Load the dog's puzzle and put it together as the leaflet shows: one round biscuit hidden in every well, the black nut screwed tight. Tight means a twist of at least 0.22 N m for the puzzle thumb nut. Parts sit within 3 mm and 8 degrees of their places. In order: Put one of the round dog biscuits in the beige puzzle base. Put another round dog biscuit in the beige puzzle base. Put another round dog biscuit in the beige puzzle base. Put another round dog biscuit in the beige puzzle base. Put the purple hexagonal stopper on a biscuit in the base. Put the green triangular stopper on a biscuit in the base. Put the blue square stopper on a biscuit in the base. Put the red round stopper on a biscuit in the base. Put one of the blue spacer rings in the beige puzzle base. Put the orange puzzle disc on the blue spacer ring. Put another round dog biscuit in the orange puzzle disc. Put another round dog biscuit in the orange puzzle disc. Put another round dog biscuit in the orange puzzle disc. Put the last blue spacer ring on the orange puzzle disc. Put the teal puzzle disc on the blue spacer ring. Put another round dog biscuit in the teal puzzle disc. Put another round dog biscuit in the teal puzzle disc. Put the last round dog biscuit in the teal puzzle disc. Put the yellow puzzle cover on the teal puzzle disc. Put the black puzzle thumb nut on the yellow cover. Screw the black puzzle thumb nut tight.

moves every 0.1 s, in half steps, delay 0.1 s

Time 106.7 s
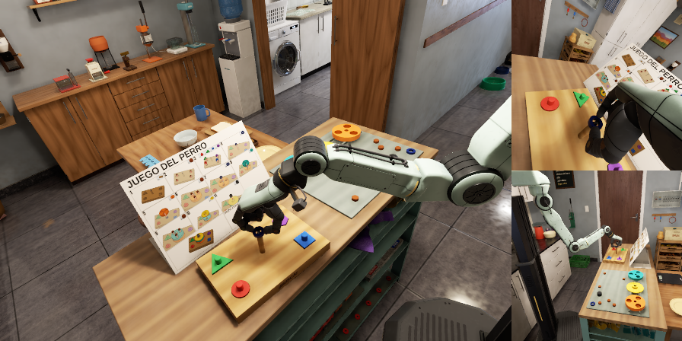C537 R483648374493600495403495523012t522534629i523577631m509553580r486551571e601614368

R500510500
R502512500
R502512500
R500512500
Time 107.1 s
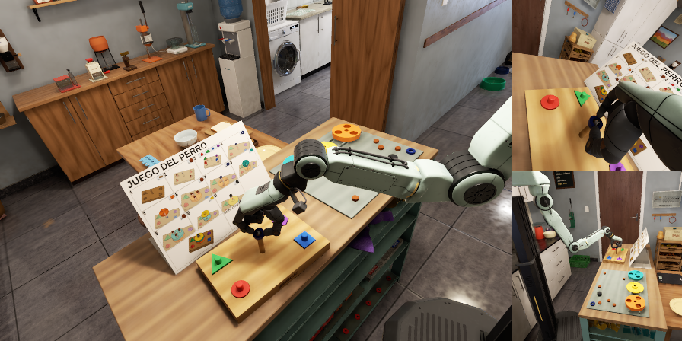C537 R483651374493600494403495523012t522534629i523577631m509553580r486551571e601614368

R500508500
hold
hold
hold
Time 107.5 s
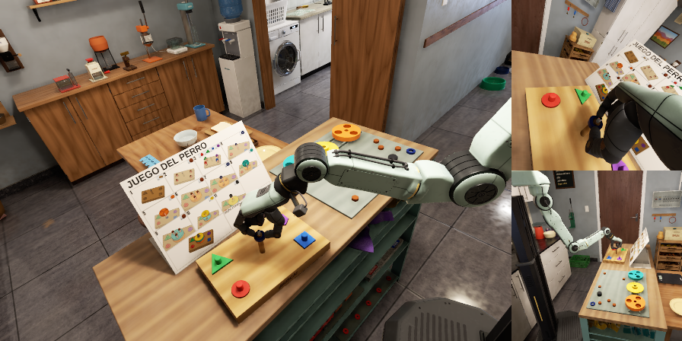C537 R483652374493600494403495523013t522534629i523577631m509553580r486551571e602614368

R500512500
R500524500
R500536500
R500544500m500499501r500499501
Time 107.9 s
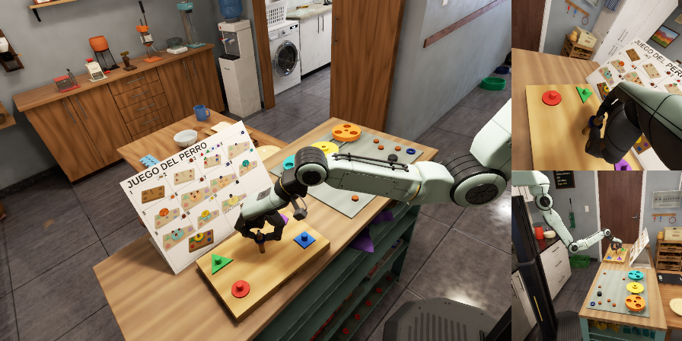C537 R483655374493600494403495523013t522534629i523577631m509553580r486551571e602614368

R500546500
R500544500
R500532500
R500520500t500502499i500497498
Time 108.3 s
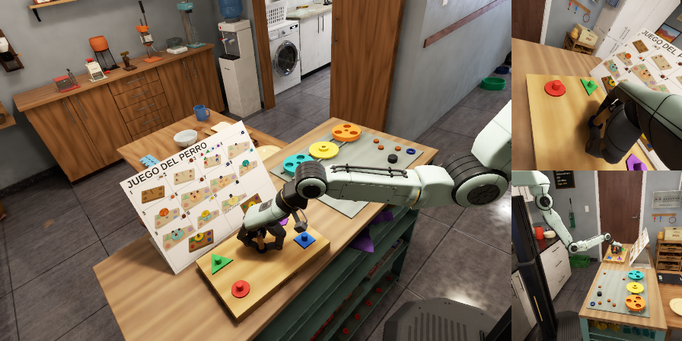C537 R483666374494600494403495523012t522534629i523577631m509552581r486550572e603615367

R500510500t500501500i500499500
Rt500499500i500501500
hold
Rt500499500i500501500
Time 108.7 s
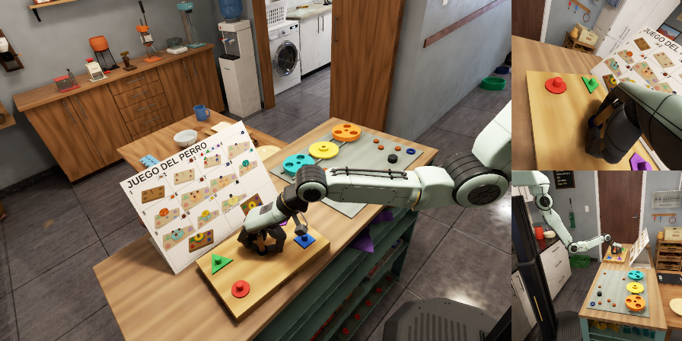C537 R483667374493600494403495523013t522533629i523577631m509552581r486550572e603615367

Rt500498500i500502500
Rt500496500i499504500
Rt500494500i499508500m500500503r500499502
Rt500496500i499506500m500500505r500499505
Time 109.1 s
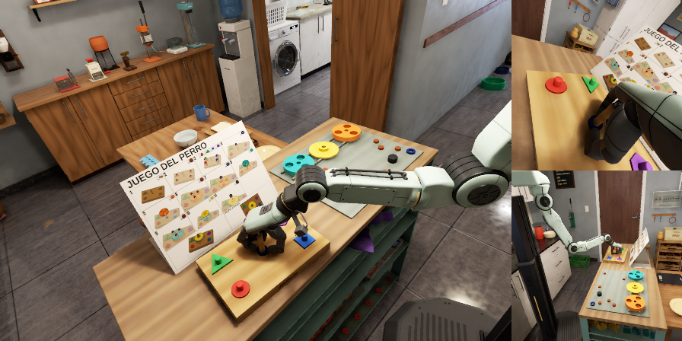C537 R483668374493600494403495523018t522530629i523581631m509552581r486550572e603615367

Rt500499500i500503500m499500506r500499506
Rm499500505
Rr500500503
Rm500500502
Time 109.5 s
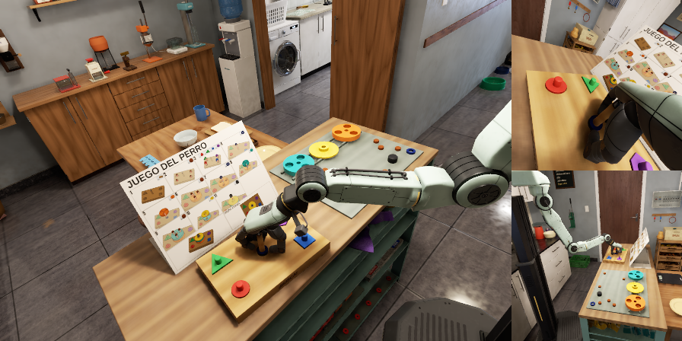C537 R483668374493600494403495523023t522527629i522586631m508552587r487548578e603615367

hold
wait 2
R500484500
R500464500t500498499i500501499
R502440502t499495500i499505500
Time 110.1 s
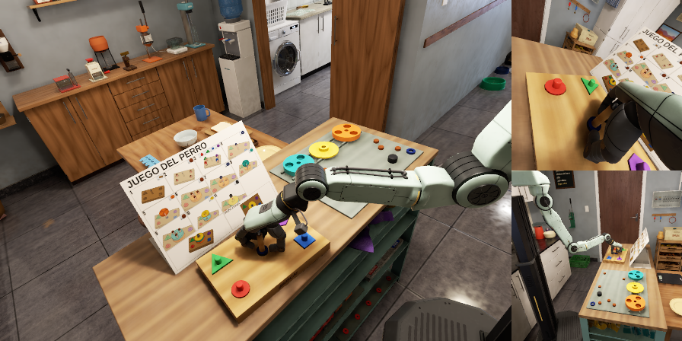C537 R483666374493600494403494523023t522527629i523586631m508552589r486548579e603615367

R507424511t496492507i498508506
R528428545500504500500t495490513i498506510
R549442580502508498500t498490515i498510515
R561466601502512498500t501492512i499506512
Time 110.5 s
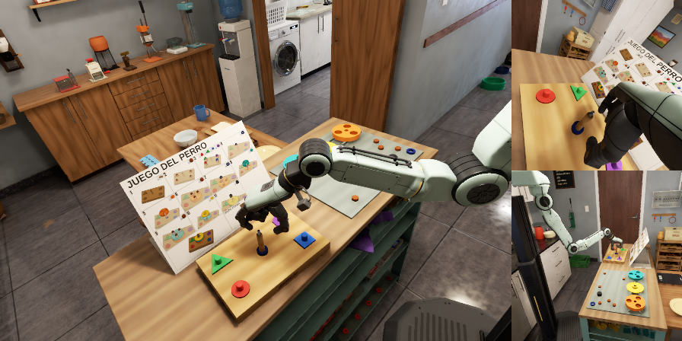C537 R487650381492600495403494525038t518517639i520595639m508552589r486548579e604615369

R564488609500512498500t504492506i500509507
R567504610499512496500t503489503i500510503
R567508610501512496500t503491501i500509501
R567510610502514498500
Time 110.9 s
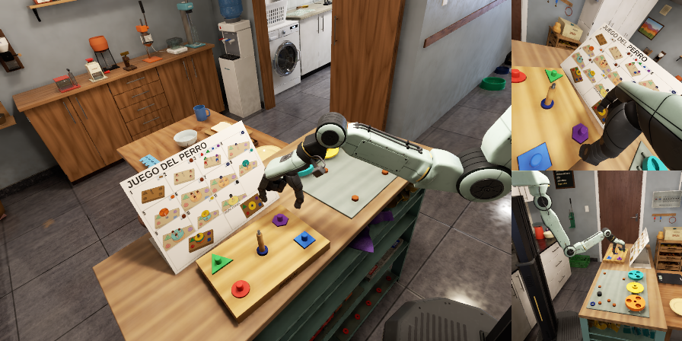C537 R502648404493600496406495534057t522504649i519609650m508552589r486548579e612618373

R567510610502514498500t497498500
R569510610502512498500
R567510610504512498500
R565510611504514498500
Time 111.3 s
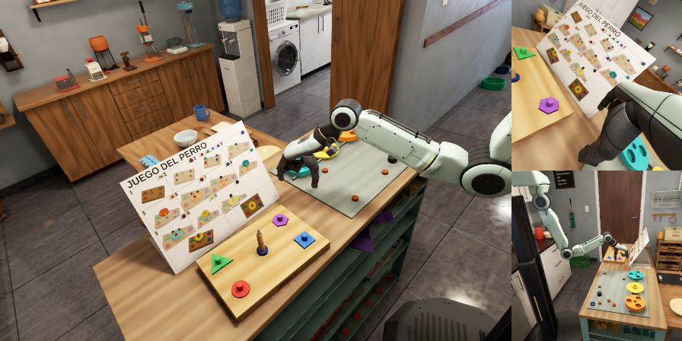C537 R517650428494600497410495542062t519501649i519611650m508552589r486548579e619619377

R564512609502514498500
R566512608502512498500
R567510610502512498500
R565508611502514498500
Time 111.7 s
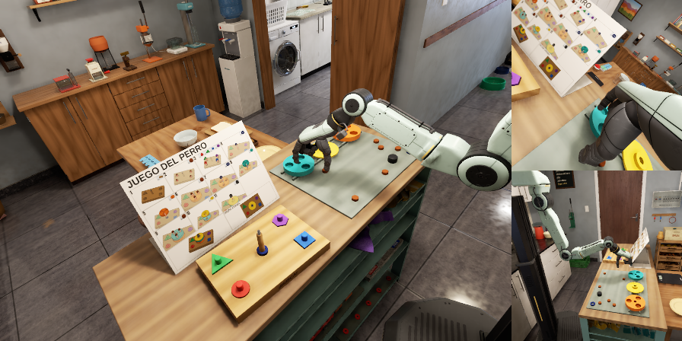C537 R529652449494600498413496550062t519501649i519611650m508552589r486548579e622619383

R564508609502514498500
R564510609501512496500
R566510608503512496500
R566508608504514498500
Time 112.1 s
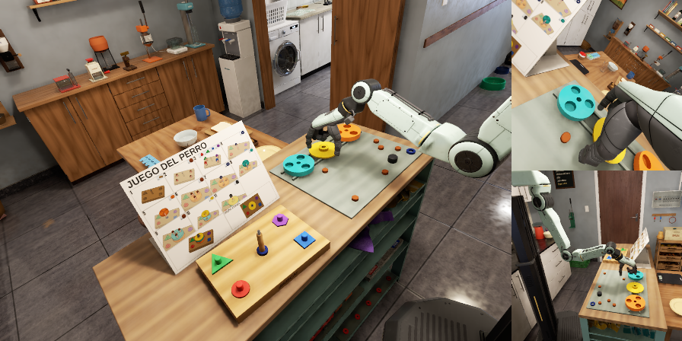C537 R544654473496600499418497558062t519501649i519611650m508552589r486548579e622617392

R566508608502514498500
R564508609502512498500
R564510609502512498500
R564510607504512498500
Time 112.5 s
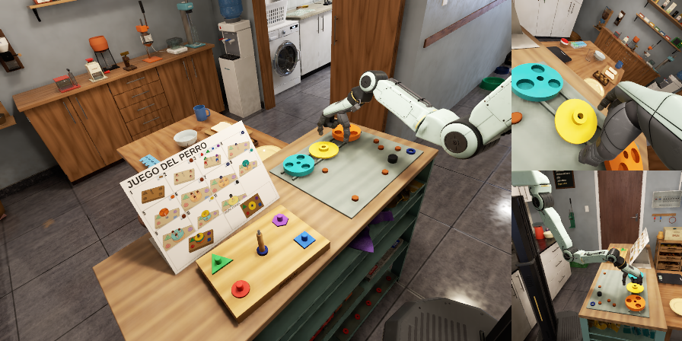C537 R561656500497600499425498566062t519501649i519611650m508552589r486548579e623612405

R561508601504512498500
R549508584502510498500
R536510564502508500500
R523510539504506499500
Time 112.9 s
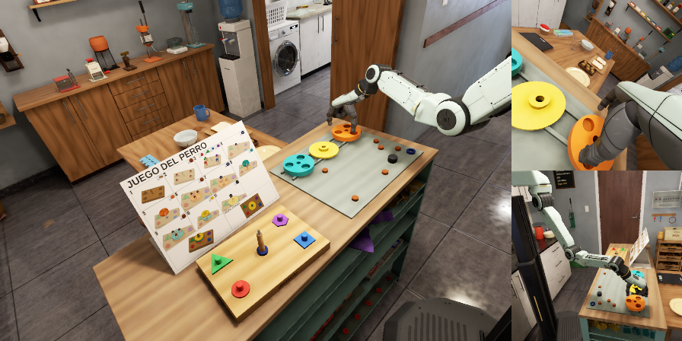C537 R573659521498600500430499572062t519501649i519611650m508552589r486548579e624604419

R513510521
R503506508502502498500
hold
hold
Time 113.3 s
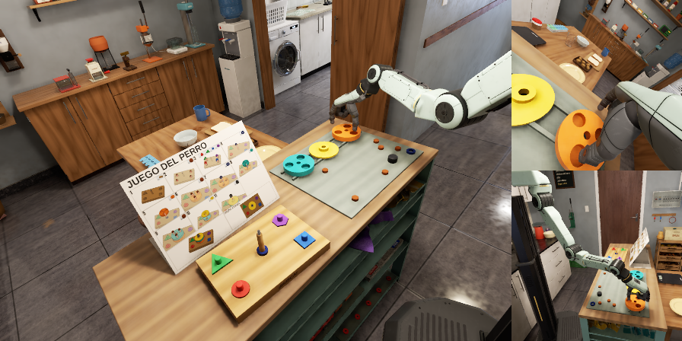C537 R576660525499600501432499573062t519501649i519611650m508552589r486548579e625602423

hold
R500500500
R500502500
R500508500500504500500
R500514502500508502500
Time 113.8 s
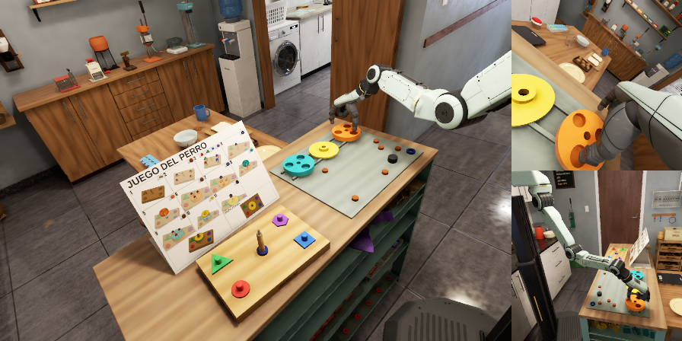C537 R576661525499600501432499573062t519501649i519611650m508552589r486548579e625602423

R498520502500508500500
R500524500t500501500i500499500
R500520500t500504500i500495500
R500512500
